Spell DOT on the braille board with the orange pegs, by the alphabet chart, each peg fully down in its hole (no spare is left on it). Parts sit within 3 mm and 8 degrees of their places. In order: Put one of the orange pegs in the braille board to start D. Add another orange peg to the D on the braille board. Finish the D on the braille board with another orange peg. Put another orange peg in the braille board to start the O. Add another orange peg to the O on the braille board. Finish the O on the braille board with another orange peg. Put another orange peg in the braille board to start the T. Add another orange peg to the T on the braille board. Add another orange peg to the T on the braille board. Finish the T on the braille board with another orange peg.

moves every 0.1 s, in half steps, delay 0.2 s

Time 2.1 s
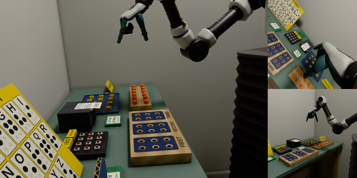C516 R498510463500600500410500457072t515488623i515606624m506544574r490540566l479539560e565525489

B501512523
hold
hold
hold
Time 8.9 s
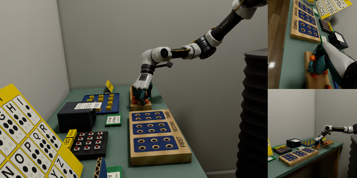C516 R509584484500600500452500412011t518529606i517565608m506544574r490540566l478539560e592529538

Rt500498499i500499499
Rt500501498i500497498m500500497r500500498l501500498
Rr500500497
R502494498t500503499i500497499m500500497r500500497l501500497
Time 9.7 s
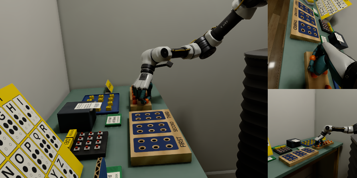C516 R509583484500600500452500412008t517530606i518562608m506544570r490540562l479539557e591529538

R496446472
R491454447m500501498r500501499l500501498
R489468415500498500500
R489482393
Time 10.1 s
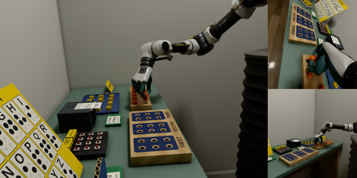C516 R509574482500600500452500412007t518530606i518562608m506544566r490540559l479540554e589525540

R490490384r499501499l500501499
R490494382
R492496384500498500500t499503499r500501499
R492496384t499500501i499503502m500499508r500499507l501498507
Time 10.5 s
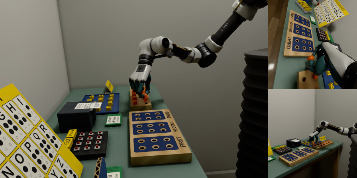C516 R506570463500600500453500412005t518532606i518560607m506545565r490541558l478541552e586539518

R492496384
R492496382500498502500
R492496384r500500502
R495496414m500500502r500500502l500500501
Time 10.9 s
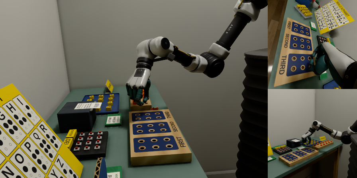C516 R504570439501600500454500411004t517533606i518561608m506543571r490540563l479539557e584544489

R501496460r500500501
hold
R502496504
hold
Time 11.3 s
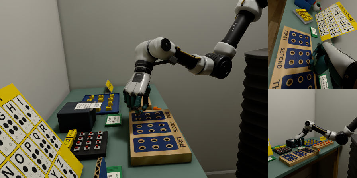C516 R503570422500600500455501411004t517533606i518561608m506543574r490540566l479539559e583541471

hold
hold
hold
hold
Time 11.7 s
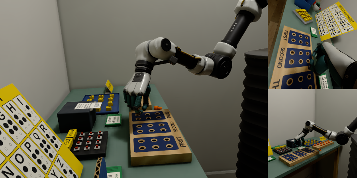C516 R503570422500600500455500411005t517533606i518561608m506543574r490540566l479539559e583541471

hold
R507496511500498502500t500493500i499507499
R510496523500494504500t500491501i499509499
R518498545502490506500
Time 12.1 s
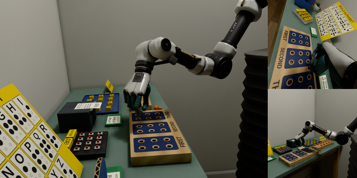C516 R503570422500600500455500411005t517533606i518561608m506543574r490540566l479539559e583541471

R524498566502488506500t500497500
R529498588503486508500
R533496602503484510500
R537498607503482510500
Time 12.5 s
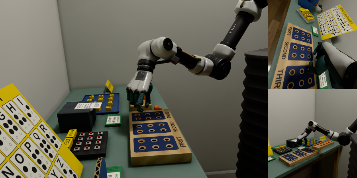C516 R505570431496600501460500408017t517524607i517570607m506543574r490540566l479539559e585544480

R537498607503482508500
R537498605503482508500
R535502603503482510500
R534516595503482510500
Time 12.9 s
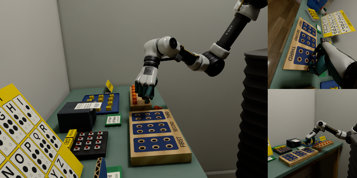C516 R512570452489599502471499404018t517524607i517570607m506543574r490540566l479539559e590544508

R531532586503482508500
R523550564503484508500
R513560541503486508500
R507552517502490506500
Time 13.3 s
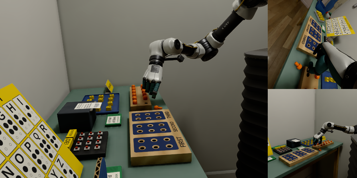C516 R518573472482598502483499401018t517524607i517570607m506543574r490540566l479539559e594530539

R502534504500492504500
R500516500
hold
hold
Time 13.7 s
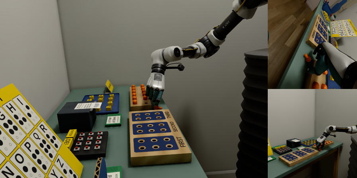C516 R520583478478598502491500400018t517524607i517570607m506543574r490540566l479539559e597529542

R502496498
hold
R502500498
R500510500
R498516500
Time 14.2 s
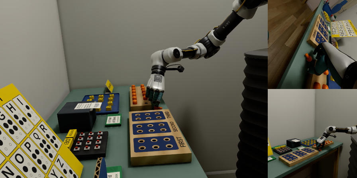C516 R520584478478597501492500400018t517524607i517570607m506543574r490540566l479539559e598529542

R498518498
R500516498502498500500
R502512498
R502508500
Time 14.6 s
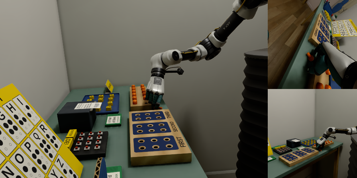C516 R519588478478597501492500400018t517524607i517570607m506543574r490540566l479539559e598531540

R502504498
R500502498
hold
hold
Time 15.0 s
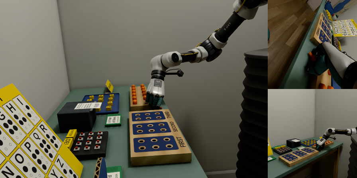C516 R519590478478597502493500400018t517524607i517570607m506543574r490540566l479539559e599533538

hold
Rt500505500i500495501
hold
Ri501495500
R502498498500498500500i501494500
Rt500501500
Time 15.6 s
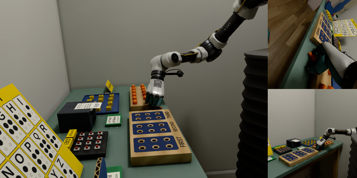C516 R519590478478597502493500400012t517528607i517567608m506543574r490540566l479539559e599533538

Rt500497499i500499499
Rt500501498i500498498m500500499r500500499l500500499
Rt500503498m500500497r500500497l501500497
Ri500496498
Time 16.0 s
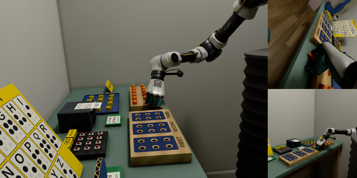C516 R519590478478598502494500400010t517528607i518563608m506543574r490540566l479539559e599533538

Ri501496499m500500497r500500497l501500497
R502492500i501495499m500500497r500500497
R502486498t501502500m500500497l500500498
R502474498t500502500m500500497r500500497l500500498
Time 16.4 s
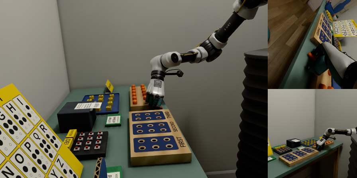C516 R519590478478598502494500400008t517530605i518562607m506543571r490540563l479539556e599533538

R500458498m500500497l500501498
R498442494500500502500
R495432484500500504500m500501498r500501499l500501499
R487434465501500506500
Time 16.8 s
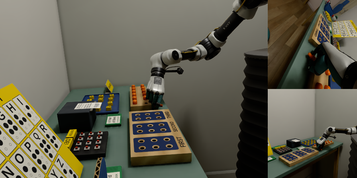C516 R519586478478597502494500400008t518530607i518562608m506543567r490540559l479539554e598530541

R473444442499498510500
R461462421499498516500t500502498r500501499l500501499
R452480410502496520500
R452492402502496520500
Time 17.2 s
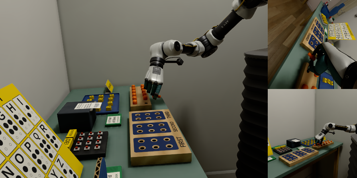C516 R516573472473596501494500400008t517530607i518562608m506544565r490541559l479540553e594529539

R453496400500496522500
R457496399500496522500
R462496401502496522500
R462496401502496522500
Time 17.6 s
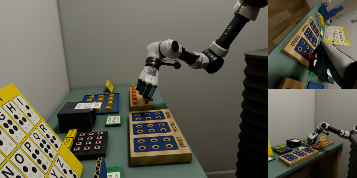C516 R506571453461592501497499400008t517530606i518562608m506544565r490541558l478541552e592545511

R460496401500496524500
R452500406500496524500
R443508415500498522500
R440520433500498520500
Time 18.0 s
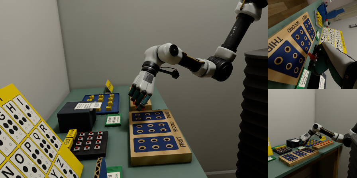C516 R497571433447585500500500400008t517530606i518562608m506544565r490541558l478541552e591548485

R444534455500498518500
R460538475499498516500
R479532492499498512500
R496520500
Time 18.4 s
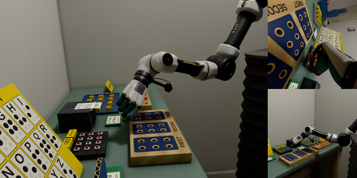C516 R484575418436577499502500400008t517530606i518562608m506544565r490541558l478541552e586543470

R502508502500500504500
hold
hold
hold
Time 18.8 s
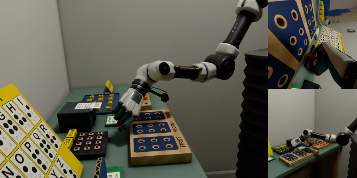C516 R481580417432573498503500400008t517530606i518562608m506544565r490541558l478541552e585542469

hold
hold
R502496502
hold
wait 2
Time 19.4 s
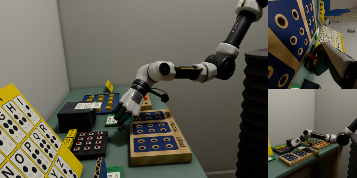C516 R481580417432573498503500400008t517530606i518562608m506544565r490541558l478541552e586542469

R504502500t500501499i500496498r500501500
R504510500i500497498l500500501
R506516499t500500499m500500501r500500501
R508514499m500500502l501499502
R510506499r500500502
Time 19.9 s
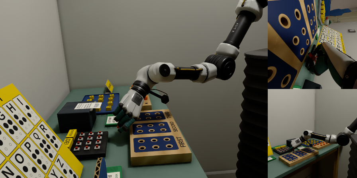C516 R481581417432573498503500400008t517530606i518562608m506544565r490542558l478541552e586542469

R512498499i500497499m500500502
R510490499500500498500r500500501l500500501
R510488501
R508484501500500496500r499499501
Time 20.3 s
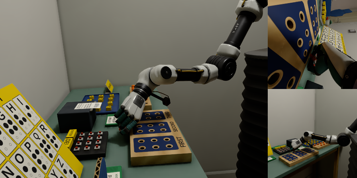C516 R483583417432573498503500400009t517529606i518562608m506544567r490542560l479540554e587543470

R510486501499500494500m500499501
R512486499501500494500r500500501
R512486499501500494500m500500501
R514486499499500494500l501499501
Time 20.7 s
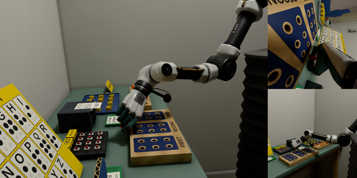C516 R484581418434575498503500400008t517529606i518562608m506544568r490541561l478541555e587544470

R514488499499500492500
R514490499499500492500
R514492499501500492500
R510492499501500494500
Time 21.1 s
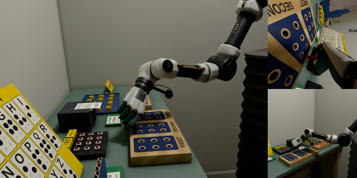C516 R487579418438579498503500400008t517529606i518562608m506544569r490541561l479540556e588544470

R506490499499500494500
R502484500500500496500
R502480500500500496500
R502482500
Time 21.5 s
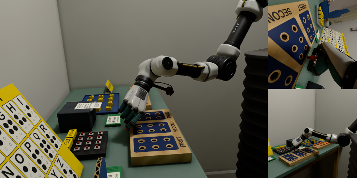C516 R488578418442581498503500400008t517529606i518562608m506544569r490541561l479540556e587543470

hold
hold
hold
R506488498500496500500t500502500i501496498m500500499r500500499l500501499
R509478493500492500500m500500498r500500498l500501498
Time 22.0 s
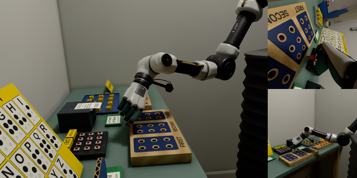C516 R488576418443582498503500400008t517529606i518562608m506544569r490541561l479540556e586543470

R516468479500486502500t500503499i501495498m500500497r500501497
R525468460500482500500l500501498
R533474437500480500500m500501498
R538480425500478500500
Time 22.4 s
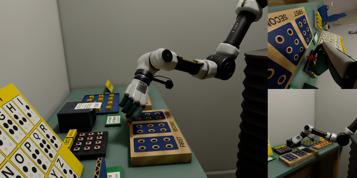C516 R490572415443582495510500400008t518530606i518562607m506544566r490542559l479541554e586543469

R552484427500478500500
R565486436500478500500
R556492447500478500500
R532496451500478500500
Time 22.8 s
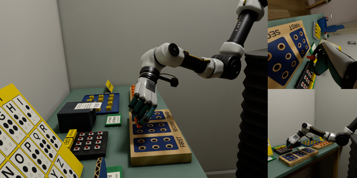C516 R499569401444582486524500403008t518531606i518562608m506545565r490542558l478541553e588541461

R498502452500478500500
R478508454500480498500
R471508464500484500500
R478506480500490500500
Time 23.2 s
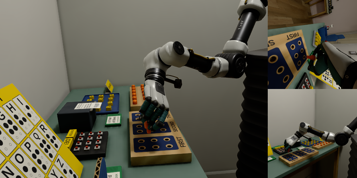C516 R503569390447582478539500408008t518531606i518562608m506545565r490542558l478541553e589539455

R491500493500494500500
R500496498
hold
hold
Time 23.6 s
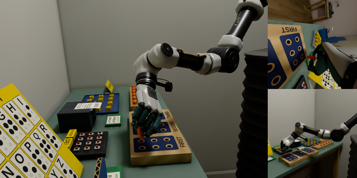C516 R499571386449582474545500411008t518531606i518562608m506545565r490542558l478541553e581532452

hold
R502508500
R502518502
R504526502
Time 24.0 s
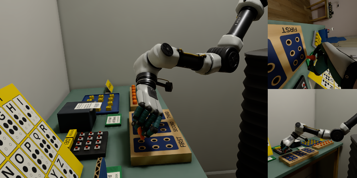C516 R499571386449582474545500411008t518531606i518562608m506545565r490542558l478541553e581532452

R504526502
R504522500
R502518500
hold
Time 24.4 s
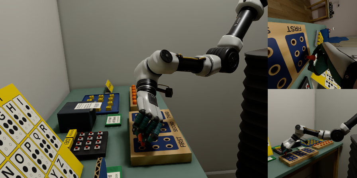C516 R499577387449582474545500411008t518531606i518562608m506545565r490542558l478541553e581533453

hold
hold
R504510500
R504518500
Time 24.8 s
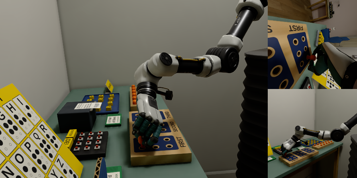C516 R499578386449582474545500411007t517531606i518562608m506545565r490542558l478541553e581532453

R506522501
R504518502
Rt500502500i500498500r499500499
R502498498t500501501i499504502m500499509r500498507l501498506
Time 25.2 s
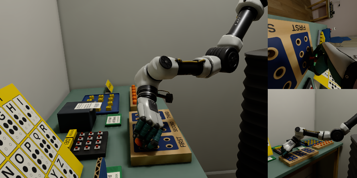C516 R499582387449582475545500411005t517532605i519558606m506545565r490542558l478541553e581532453

Rt500500501
Rr500499506
Rl500500502
Ri500501501m500500501r500500501
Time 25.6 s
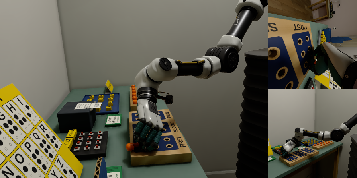C516 R499582387449582474545500411004t517533606i518561607m506544573r490540564l479539558e581532453

R504498500t500494500i499508501
Rt500492502i499511501
Rt500494501i499510500
Ri499507500
Rt500498499
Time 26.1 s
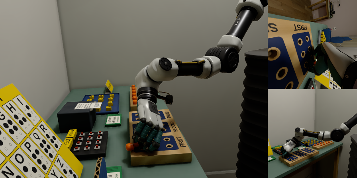C516 R499582386449582474545500411014t517527607i517569608m506544574r490540566l479539559e581533453

Rt500499499
R502498500t500503499i500496499m500500499r500500499l500500499
Rt501504499i501495499m500500497r500500497l500500497
Ri501495499
R502496500500500502500t500502500m500500497r500500497l501500497
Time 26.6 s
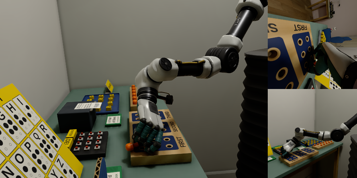C516 R499582386449582474545500411017t517526606i517572607m506544574r490540566l479539559e581533453

Rm500500497r500500497
Rm500500497r500500497l501501498
R502494498t500499500r500500499l500500499
R502490498t500497501i499501501m500500502r500500502l500500501
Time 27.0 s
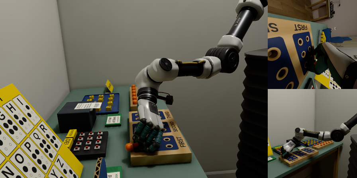C516 R499583387449582474545500411011t517530605i518568606m506544570r490540562l479539555e581533453

R502482500t500495501i499502501m500500505r500499503l500499504
R502472500t500495501m500500506r500500502
R504468500r500500502l500500503
R504464500r500500502
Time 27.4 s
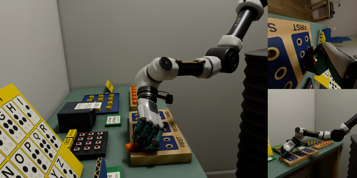C516 R499581386449582474545500411014t517527606i517569607m506544571r491540562l479539556e581533453

R502468500
R502474500r499500502
R502482498
Rr500501501
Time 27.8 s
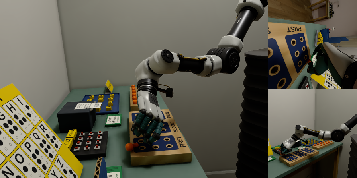C516 R499575387449582474545500411017t517524607i517570607m506544574r491539565l479539559e582533453

hold
hold
hold
R504498504 B501500501
R505498508 B502500502
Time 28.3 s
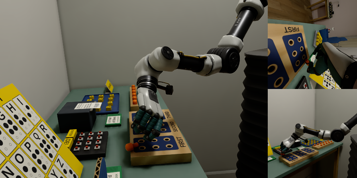C516 R499574386449582474545500411017t517524607i517570607m506544574r490540566l479539559e582533453

R507498513500502500500 B504500504
R507496517 B506499505
R512498521500504500500 B509499507
R512498525500504500500 B510499508
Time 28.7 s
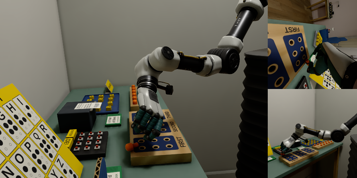C516 R500573387449582474545500411017t517524607i517570607m506544574r490540566l479539559e582534453

R515498531500504500500 B511499510
R515496535500504500500 B512499511
R517496539500506500500 B514499512
R517498541500506500500 B515499513
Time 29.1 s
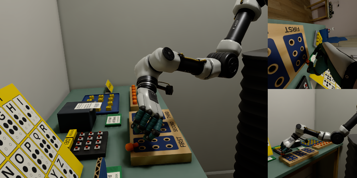C516 R499574387449582474545500411017t517524607i517570607m506544574r490540566l479539559e581538453

R520498542500506500500 B515498514
R520498544500506500500 B516498514
R522496546500506500500 B517498514
R522496548502506500500 B517499515
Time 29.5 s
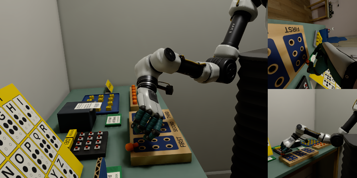C516 R499574387449582474545500411017t517524607i517570607m506544574r490540566l479539559e580543454

R522498546502506500500 B517499515
R520498546500506500500 B517499515
R520498544500506500500 B517498514
R520496544500506500500 B516499514
